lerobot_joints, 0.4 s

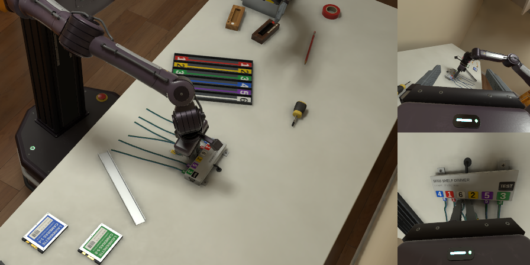R joints 102 10 -136 48 -48 50 -48, 650 -121 818, -5 29 -95, 18 -94 -30, 9. L joints 66 77 -60 96 -18 49 -77, 577 230 1097, 37 -93 -7, -83 -36 42, 110. Torso joints 624. Camera 1349 -1085 2309, -38 52 -76, 76 65 7
{"right_j1.pos": 101.6, "right_j2.pos": 10.3, "right_j3.pos": -135.5, "right_j4.pos": 48.3, "right_j5.pos": -47.7, "right_j6.pos": 50.3, "right_j7.pos": -48.1, "right_grip.pos": 8, "left_j1.pos": 65.6, "left_j2.pos": 76.8, "left_j3.pos": -60.2, "left_j4.pos": 96.2, "left_j5.pos": -18.2, "left_j6.pos": 49.1, "left_j7.pos": -77.1, "left_grip.pos": 100, "t1.pos": 624.1}

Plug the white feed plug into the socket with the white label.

{"right_j1.pos": 101.0, "right_j2.pos": 9.7, "right_j3.pos": -132.7, "right_j4.pos": 47.9, "right_j5.pos": -52.1, "right_j6.pos": 45.5, "right_j7.pos": -50.7, "right_grip.pos": 0, "left_j1.pos": 65.5, "left_j2.pos": 76.7, "left_j3.pos": -60.3, "left_j4.pos": 96.1, "left_j5.pos": -18.1, "left_j6.pos": 49.1, "left_j7.pos": -77.2, "left_grip.pos": 100, "t1.pos": 625.2}
